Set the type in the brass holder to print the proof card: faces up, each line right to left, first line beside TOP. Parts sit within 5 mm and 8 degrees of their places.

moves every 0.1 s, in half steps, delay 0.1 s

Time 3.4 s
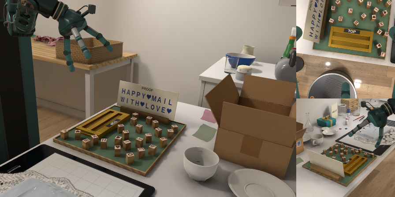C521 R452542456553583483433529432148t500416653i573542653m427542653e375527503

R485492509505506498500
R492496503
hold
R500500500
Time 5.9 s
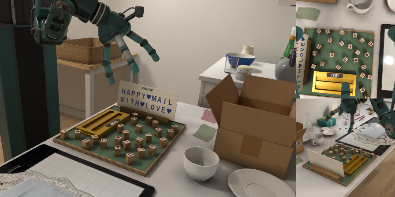C521 R491543419551584484428531438138t500422653i567539653m433539653e416527468

R475536488513516510500t500509500i491495500m509495500
R472538489514518512500t500506500i491495500m509495500
R470538488514518512500t500505500i491495500m509495500
R474538485513518512500t500505500i491495500m509495500
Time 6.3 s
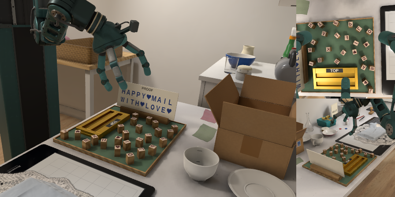C521 R485552417542590487419531451114t500433653i555532653m445532653e415527469

R475540483512520513500t500507500i491495500m509495500
R474540485512520513500t500508500i490494500m510494500
R473540487512520513500t500508500i490494500m510494500
R473538487510520513500t500508500i490494500m510494500
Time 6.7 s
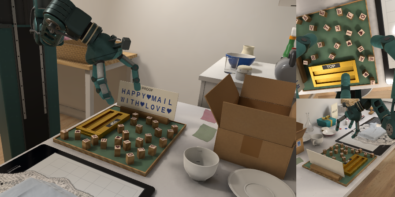C521 R479561413531594490410526466090t500442653i544525653m456525653e415527469

R473538487510520513500t500508500i490494500m510494500
R473540487510520513500t500508500i489494500m511494500
R474538485509520515500t500510500i489494500m511494500
R474538485507520514500t500512500i489494500m511494500
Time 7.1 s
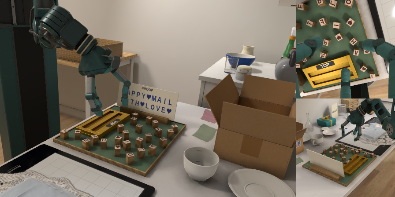C521 R473569410521598494404519482064t500453653i532518653m468518653e415527469

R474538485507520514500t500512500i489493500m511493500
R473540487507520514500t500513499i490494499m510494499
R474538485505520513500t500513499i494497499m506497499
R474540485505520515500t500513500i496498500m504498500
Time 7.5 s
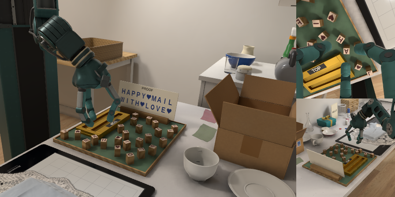C521 R467578407510599497401510497035t500469652i520512652m480512652e415527468

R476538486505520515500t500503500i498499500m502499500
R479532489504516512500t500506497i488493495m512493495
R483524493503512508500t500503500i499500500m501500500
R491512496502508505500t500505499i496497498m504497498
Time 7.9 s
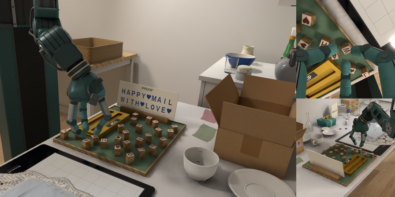C521 R462585405501600500400501510018t500477651i513508650m487507650e416527467

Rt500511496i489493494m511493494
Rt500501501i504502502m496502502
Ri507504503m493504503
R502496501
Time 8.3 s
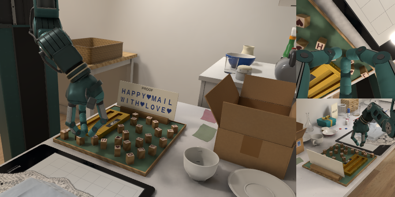C521 R462585405500600500401500511018t500481652i514508651m486508651e416527467

R502476501
R499452502502502501500
R498430504502504501500
R500414504502506501500
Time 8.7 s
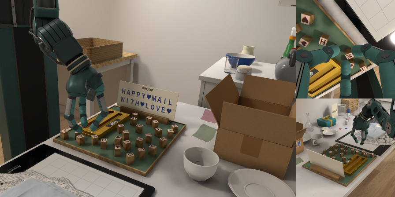C521 R462576405500600500401500513024t500479653i518510652m482510652e416527466

R500406504502506501500
R500408504504504502500
R500424504504504502500
R501444503
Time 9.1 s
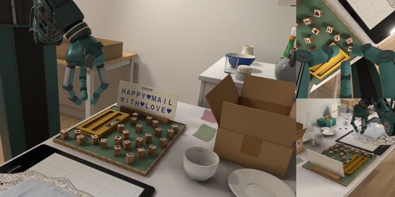C521 R462557406499600502401499516024t500479653i518510652m482510652e418526462

R500470500501502503500
hold
hold
hold
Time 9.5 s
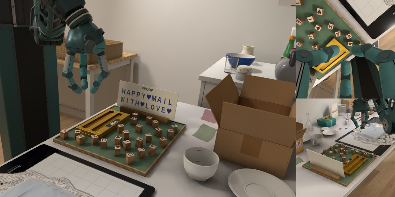C521 R462553406498600502402498517024t500479653i518510652m482510652e419526460

R494524504498510495500t500499500i501501500m499501500
R486550507493522491500
R480572511488534487500
R477586514488540482500
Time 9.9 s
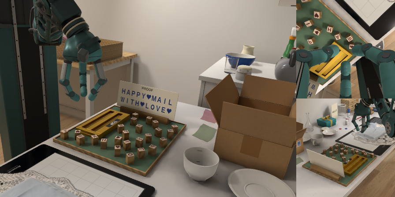C521 R460562407504600498405505531026t500478653i519511652m481511652e414527471

R474594515487544479500
R477592514487542479500
R480578511491536481500
R484558508493528486500
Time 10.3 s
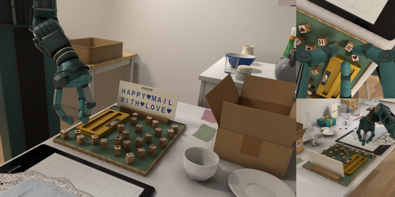C521 R455581410517598487420521557027t500478653i519511652m481511652e406526488

R490532504497516492500
R497510503499504497500
hold
hold
